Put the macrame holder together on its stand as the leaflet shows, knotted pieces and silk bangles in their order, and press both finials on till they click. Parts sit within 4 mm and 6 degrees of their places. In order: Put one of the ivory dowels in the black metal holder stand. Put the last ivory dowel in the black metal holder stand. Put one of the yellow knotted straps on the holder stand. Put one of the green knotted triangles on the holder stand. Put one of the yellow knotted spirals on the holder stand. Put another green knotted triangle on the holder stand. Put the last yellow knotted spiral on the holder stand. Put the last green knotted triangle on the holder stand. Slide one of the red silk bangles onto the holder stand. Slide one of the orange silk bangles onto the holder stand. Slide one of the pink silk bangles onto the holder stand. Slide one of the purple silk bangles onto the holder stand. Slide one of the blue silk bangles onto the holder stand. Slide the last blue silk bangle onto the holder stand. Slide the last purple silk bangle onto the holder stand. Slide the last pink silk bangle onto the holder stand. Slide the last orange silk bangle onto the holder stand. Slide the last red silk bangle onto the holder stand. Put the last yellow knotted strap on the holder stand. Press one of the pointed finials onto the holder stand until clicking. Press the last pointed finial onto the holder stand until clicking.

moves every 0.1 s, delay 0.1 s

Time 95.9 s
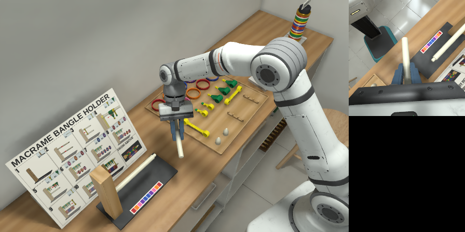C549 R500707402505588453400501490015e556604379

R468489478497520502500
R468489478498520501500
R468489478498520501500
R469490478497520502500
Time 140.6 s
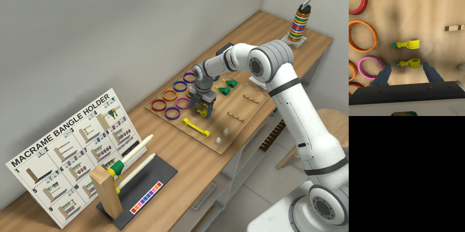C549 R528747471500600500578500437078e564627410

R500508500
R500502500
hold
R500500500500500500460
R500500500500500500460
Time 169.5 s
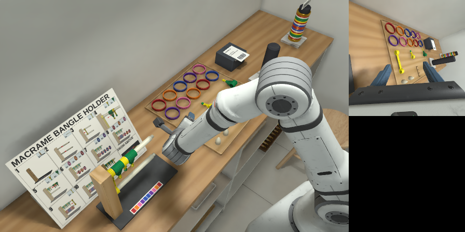C549 R508706421515555582557427538079e551598355

R514509528492517507500
R513510528493516508500
R513511527493516508500
R513511527493516508500
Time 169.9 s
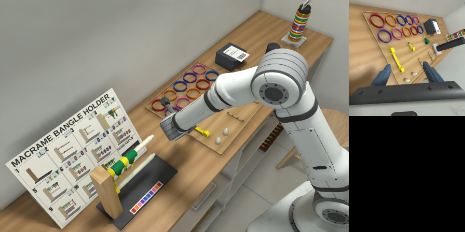C549 R514710433527566570572438530079e552600364

R512511527493516508500
R512512526493516508500
R512512526494517509500
R512512525494516509500
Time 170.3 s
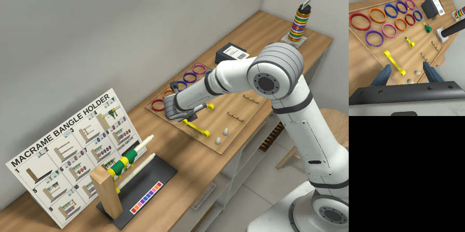C549 R520715444534576556585450517079e553604374

R511513525494516509500
R511513524494516509500
R511513524494516510500
R511513523494515510500
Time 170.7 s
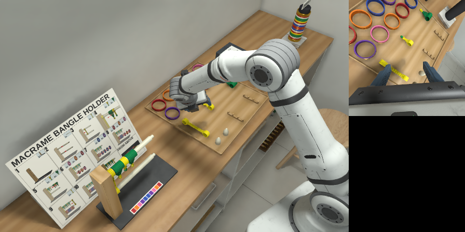C549 R524721455535585540593462499079e555608384

R510513523495516510500
R509514522495516510500
R509514522495515510500
R509514521495515511500
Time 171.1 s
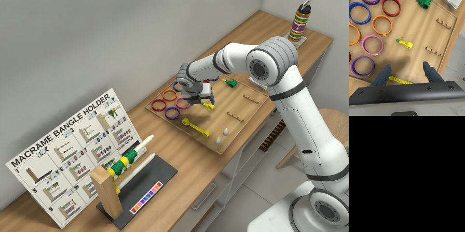C549 R529726464529592525595475480079e558613394

R509514520495516511500
R508514519495516511500
R508514518494515511500
R507514517495515511500
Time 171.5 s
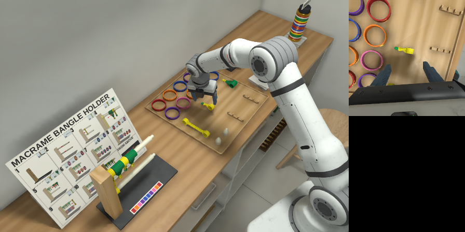C549 R533733473519597513591488460079e563619403

R506514516495515510500
R505514514495514510500
R503511510496511508500
R502507506498508506500
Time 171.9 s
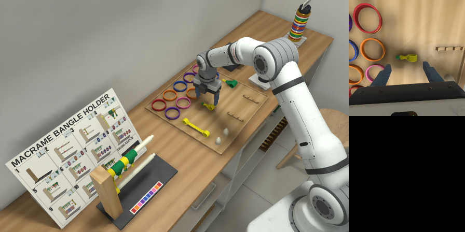C549 R535739480506600502581497442079e567626411

R501503503499504503500
hold
R500500500
hold
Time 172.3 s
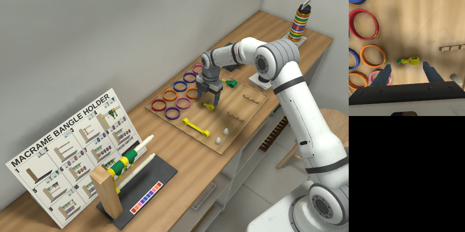C549 R536741481500600500577500436079e569628413

hold
hold
R500507498
R500515497500499500500
R501522497500498500500
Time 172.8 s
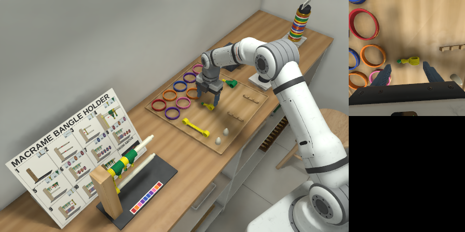C549 R536741481500600500577500436079e569628413

R500522499
R500516499
R500508500
R500502500
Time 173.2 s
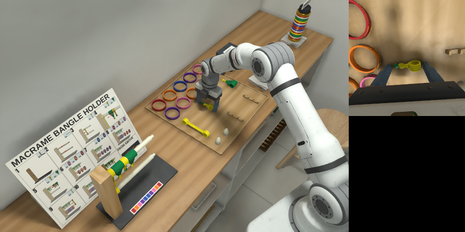C549 R536749480500600500578500437079e568632416

hold
R500500500500500500460
R500500500500500500460
R500500500500500500460
R500500499500500500460
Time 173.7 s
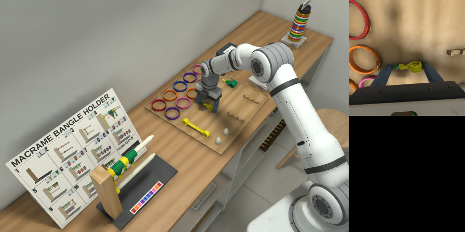C549 R536751480500600500578500437074e568633416

R500500499500500500460
R500500500500500500490
R500499500500500500490
R501495500500500500490
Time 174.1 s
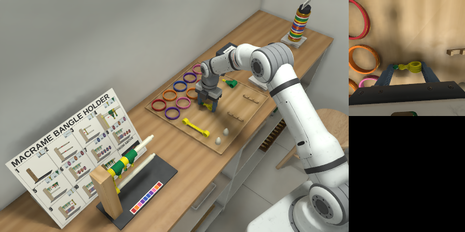C549 R536751480500600500578500437066e568633416

R501490500
R500485500
R500482500
R500484500
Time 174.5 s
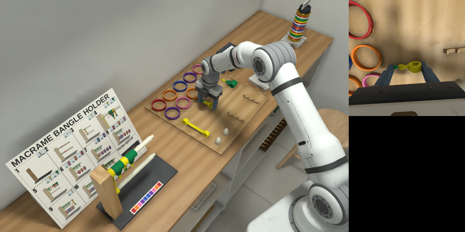C549 R536746480500600500578500437066e568631415

R500488499
R500493500
hold
hold
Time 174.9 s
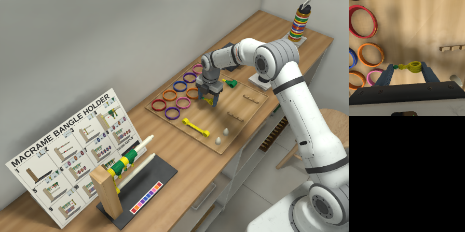C549 R536742480500600500578500437066e569628413

hold
R499497498501498499500
R498494495503495497500
R496490491506490494500
R494487489507487492500
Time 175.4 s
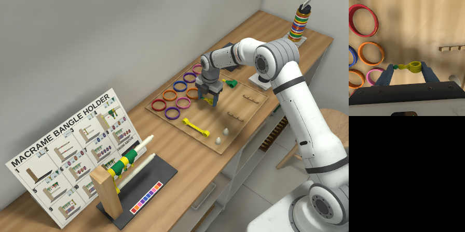C549 R535741480502600502580499440066e568626412

R493486487508486490500
R492486486508485490500
R491486485508485490500
R491485485508485491500
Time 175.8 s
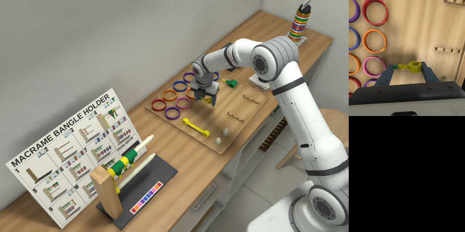C549 R532736474513598514590494457066e564620404

R491486485508485491500
R491486485508485491500
R491486484508485491500
R490487484507485491500
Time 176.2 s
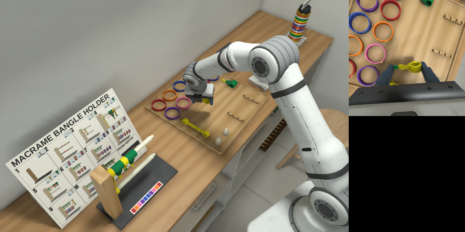C549 R529730468522593529596485476066e560614396

R490487484507484491500
R490487484508484491500
R490487483508485492500
R489487483508485492500
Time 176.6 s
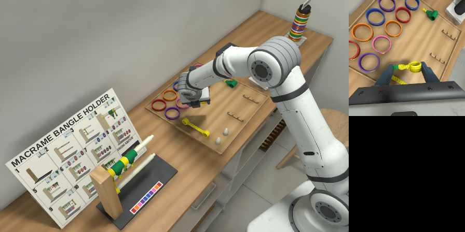C549 R524724461525586545596474497066e557609387

R489487483508484492500
R489487483508484492500
R489488483508485492500
R489488483508485492500
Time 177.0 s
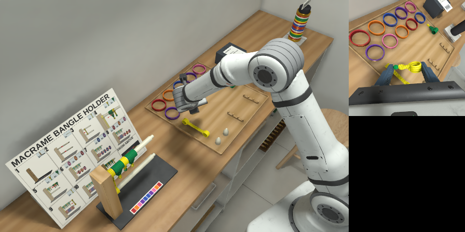C549 R520719455523578558592464512066e555605379

R489488482508484492500
R489488482508484492500
R488489482509484493500
R488490482509484493500
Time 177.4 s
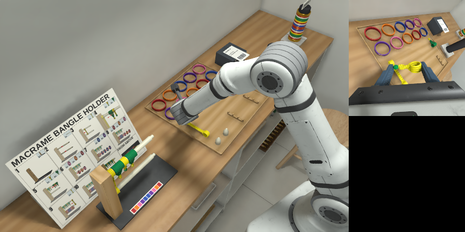C549 R515714447516567573581449529066e554602372

R488490482508484493500
R489489482508485493500
R489490482509485493500
R488491482509484493500
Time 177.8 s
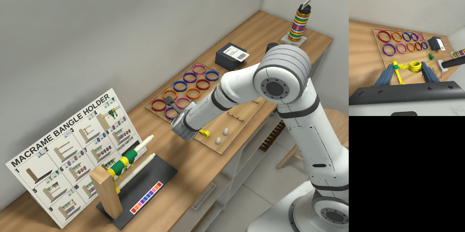C549 R510709439504556583567437539066e554600365

R488491482509484493500
R488491482509484493500
R487492481509484494500
R487493481509484494500
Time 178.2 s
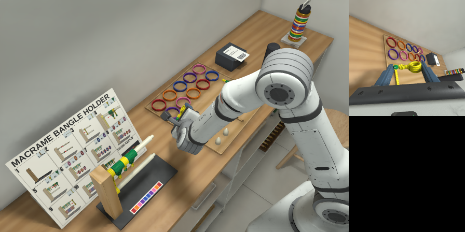C549 R505705432490545589550425544066e553598360

R488494481509484494500
R488495482509484493500
R487496482509484493500
R486496481509484494500
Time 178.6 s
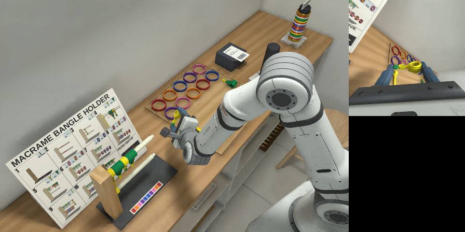C549 R499703424472535589532416543066e553598357

R486497481509484494500
R487497481509484494500
R487498482509484494500
R486498482510484495500
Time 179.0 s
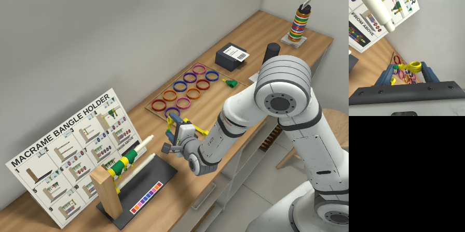C549 R493701416455527585514408537066e551598355

R486498482510484495500
R486498482510484494500
R487499482509484494500
R487499483509485495500
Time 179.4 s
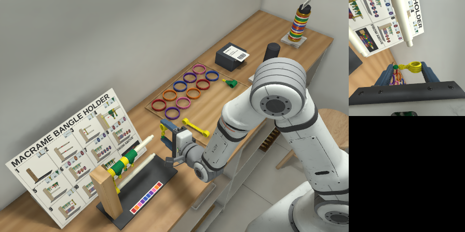C549 R488701408438520576499403525066e549600355

R489500488507488497500
R493500492505492498500
R497500496502495499500
hold
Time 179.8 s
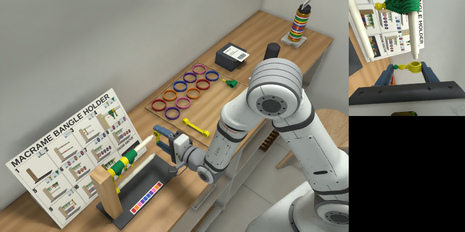C549 R483701403427516566490401514066e548601356

hold
hold
R496498500501499500500
R493498498501498500500
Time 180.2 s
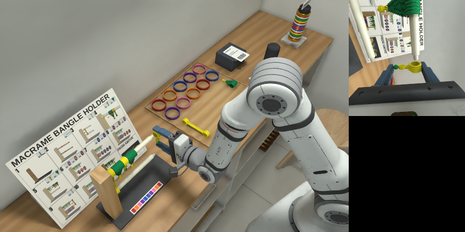C549 R483701402426517565490401513066e548601357

R492499495
R492499491
R492499490
R493499492
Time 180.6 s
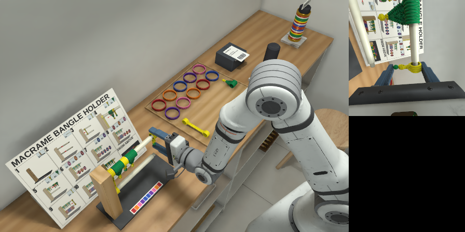C549 R479700400425516564489401512066e548601356

R496500496
hold
hold
hold
R496500494
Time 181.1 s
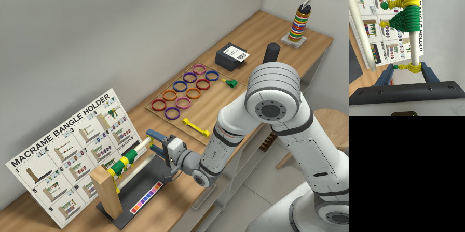C549 R478700398425516564489401512066e547601354

R490499487
R483499478500501500500
R479500473
R481500475
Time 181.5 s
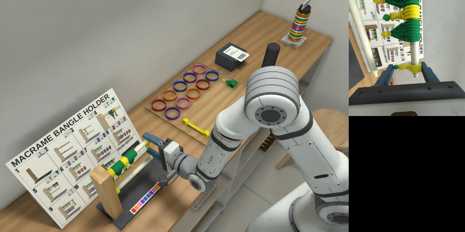C549 R474700394425516564489401512066e545602350

R486500482
R492500490
R496501496
R499501499
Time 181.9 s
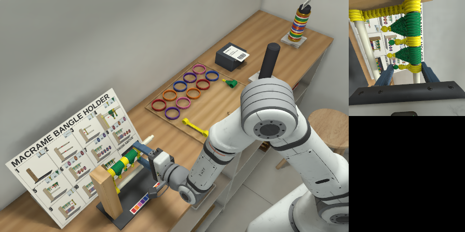C549 R467700386425516564490401512066e542603344

hold
hold
R500500500500501500524
hold
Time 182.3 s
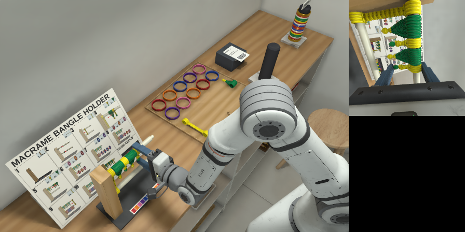C549 R467700385425516564490401512066e542603344

R500500500500500500500
hold
hold
hold
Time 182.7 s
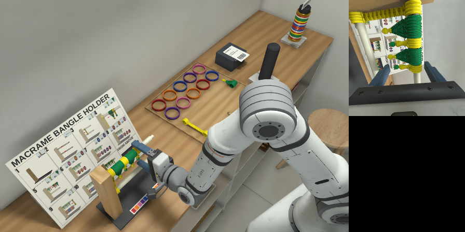C549 R467700385425516565490401513089e542603344

hold
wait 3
R508500495
R516499489500501500500
R526497487498504501500
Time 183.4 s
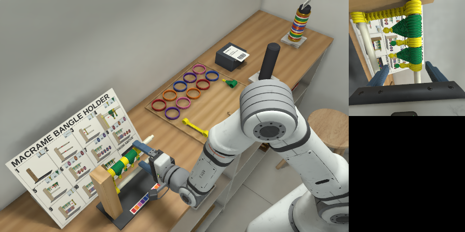C549 R469700384426516565490401513090e542603344

R532496490496508503500
R531496501494513504500
R526497512493516505500
R523498519492518505500
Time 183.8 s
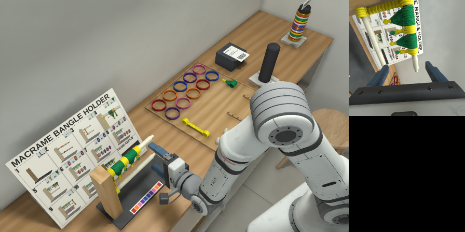C549 R481699382434517573496402520090e546600339

R522499522492518505500
R521499524492518506500
R520501526492517505500
R520502528492517505500
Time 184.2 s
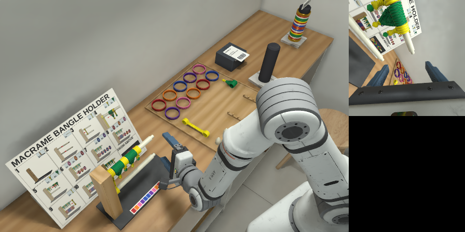C549 R491698391453522585511405530090e549598339

R520503530492518505500
R519503531492518505500
R518504532492517505496
R519505532492517505500
